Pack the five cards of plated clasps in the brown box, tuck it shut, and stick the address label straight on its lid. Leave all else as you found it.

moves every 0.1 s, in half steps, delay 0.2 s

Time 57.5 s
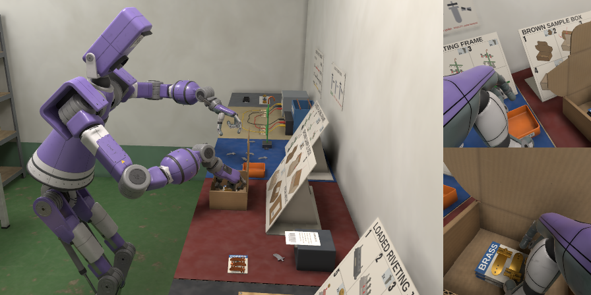C520 R506681644500593536599504489041t516509617i515585618m506544566r490542558e424646580 L507645712508590457403517519043t515493620i515414621m506457574r490460566e416609776

R477420469t499500501m500499505r500499504
R467432430496498501500m500499504r500500503
R466458392492498501500m500500503
R470482371488498504500
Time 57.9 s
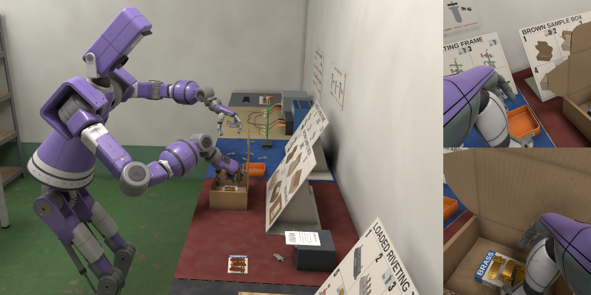C520 R501666636500594535599504490043t515507620i515587621m506543573r490540565e423641572 L507645712508590457403518519043t515493620i515414621m506457574r490460566e416609776

R482498367488498504500e450464421
R496506363488498502500
R507508359488498502500
R516512362488498502500
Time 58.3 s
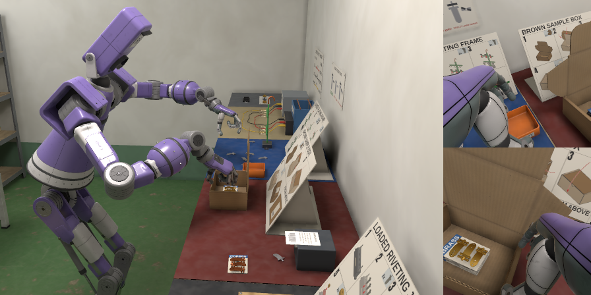C520 R497665608499596527599504490043t515507620i515587621m506544574r490540566e412633555 L507645712508590457403518519043t515493620i515414621m506457574r490460566e416609776

R521512367488498502500
R524512367486498502500
R526512367486500500500
R524512365488500500500
